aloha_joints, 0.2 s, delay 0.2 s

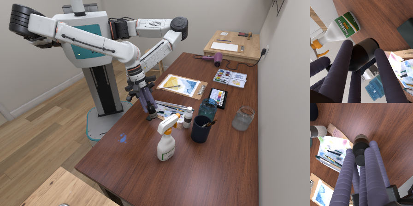R joints 114 -9 64 74 93 62 33, 614 252 143, 26 23 -94, 49 -87 -8, 22. L joints 101 61 50 133 -22 88 -19, 618 265 90, 89 15 -43, -45 17 -88, 45. Torso joints 643. Camera 1165 123 614, -73 22 -65, 30 95 -2
[1.768, 1.072, 0.880, 2.323, -0.388, 1.530, -0.338, 0.39, 1.994, -0.159, 1.115, 1.300, 1.625, 1.084, 0.580, 0.19, 0.643]

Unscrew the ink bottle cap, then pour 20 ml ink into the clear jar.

[1.767, 1.070, 0.880, 2.321, -0.396, 1.532, -0.338, 0.30, 1.981, -0.155, 1.133, 1.297, 1.606, 1.107, -0.086, 0.11, 0.643]
